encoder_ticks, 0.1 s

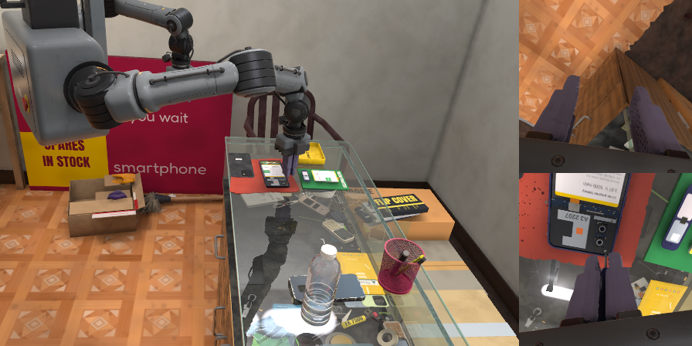R joints 112 35 -128 83 -67 20 -131, 570 -301 1019, 1 0 -100, 100 -6 1, 9. L joints 107 46 -106 107 -84 10 60, 472 250 1061, 0 0 -100, 100 0 0, 50. Torso joints 461. Base. Camera -260 -1246 1723, 52 69 -50, 82 -56 9
3320,2446,587,2989,1288,2280,563,9,3269,2571,847,3267,1095,2167,2734,50,461,0,0,2048

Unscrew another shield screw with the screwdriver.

3319,2447,586,2990,1289,2278,564,0,3269,2571,847,3268,1094,2168,2734,50,461,0,0,2048
